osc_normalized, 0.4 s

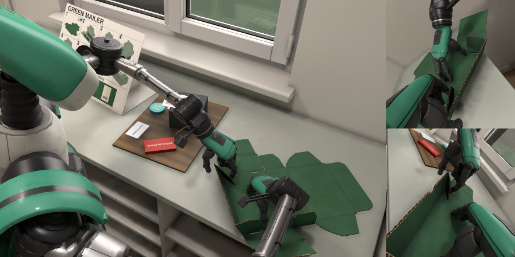R 555 -115 795, 2 3 -100, 21 98 3, 96, tips 15 -12 123, 21 104 125, 4 106 125, -13 106 122, -28 104 102. L 501 12 829, 0 0 -100, -71 70 0, 34, tips 15 -13 124, 14 -81 125, 6 -44 74, -10 -40 66, -21 -39 60. Base. Camera 136 -596 1618, 31 68 -66, 91 -41 1

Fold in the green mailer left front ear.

[0.000, 0.000, 0.000, 0.000, 0.000, 0.000, -1.00, 0.000, 0.000, 0.000, 0.000, 0.000, 0.000, 0.000, 0.000, 0.000, 0.000, 0.000, 0.000, 0.000, 0.000, 0.000, -0.128, -0.003, -0.040, 0.007, 0.006, 0.003, 0.28, 0.000, 0.000, 0.000, 0.003, 0.009, 0.001, 0.000, 0.000, 0.000, 0.000, 0.000, 0.000, 0.000, 0.000, 0.000, 0.000, 0.000, 0.000]
